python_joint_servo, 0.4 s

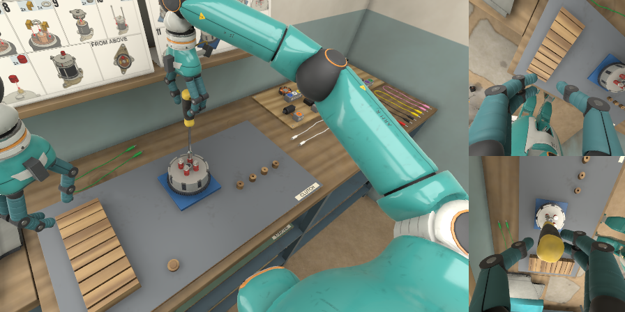R joints 118 38 -73 50 -80 105 27, 598 -116 314, -1 0 -100, -98 -21 1, 42, tips 0 -30 145, 12 29 146, -12 29 147. L joints 100 64 -53 97 -79 110 -2, 479 209 292, 0 0 -100, 50 -87 0, 30, tips 0 24 145, 12 -23 147, -12 -23 147. Torso joints 455. Base. Camera 130 133 692, 50 -47 -73, -60 -79 9
right.servo_j([2.054, 0.667, -1.267, 0.875, -1.402, 1.836, 0.474])
right.gripper.move(0.042)
right.move_thumb(0.000, -0.030, 0.145)
right.move_index(0.012, 0.029, 0.146)
right.move_middle(-0.012, 0.029, 0.147)
left.servo_j([1.742, 1.124, -0.932, 1.691, -1.373, 1.913, -0.039])
left.gripper.move(0.030)
left.move_thumb(0.000, 0.024, 0.145)
left.move_index(0.012, -0.023, 0.147)
left.move_middle(-0.012, -0.023, 0.147)
torso.move(0.455)
base.move(0.000, 0.000, 0.000)

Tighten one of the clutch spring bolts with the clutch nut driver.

right.servo_j([2.039, 0.666, -1.231, 0.892, -1.431, 1.847, -0.469])
right.gripper.move(0.041)
right.move_middle(-0.012, 0.028, 0.146)
left.move_index(0.012, -0.022, 0.147)
